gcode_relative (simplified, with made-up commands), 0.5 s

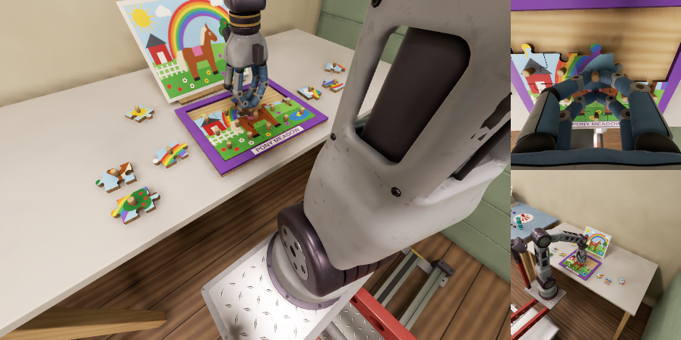R 671 -100 56, 0 0 -100, -1 -100 0, 8, tips 18 -12 146, 18 12 146, -18 5 145, -18 -7 146. Base. Camera 301 146 328, 49 -36 -79, -59 -81 0

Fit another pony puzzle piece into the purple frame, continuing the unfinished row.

G91 G1 X-0.1 Y1.1 Z-5.8 A-0.6 B0.0 C-1.8 S0.0
M100 (thumb) 0.0 -1.2 0.7
M100 (index) 0.0 1.0 0.5
M100 (middle) 0.0 1.0 0.5
M100 (ring) 0.0 -1.0 0.5
